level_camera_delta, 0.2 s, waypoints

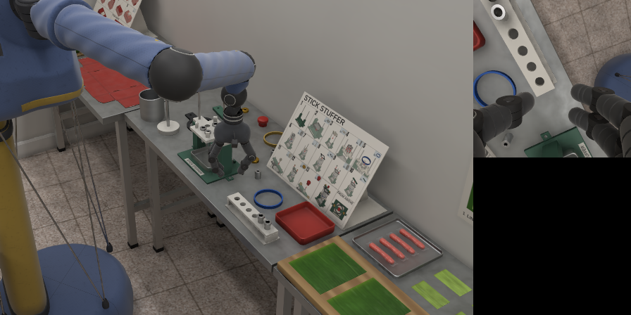R -6 1165 1682, -3 100 1, -100 -3 -3, 41, tips 0 -32 177, 15 31 178, -15 31 178. Base. Camera 1330, 1 56 83, 100 -1 0

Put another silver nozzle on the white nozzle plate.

R535514461499500498501t500500500i500500500m500500500 B500500500
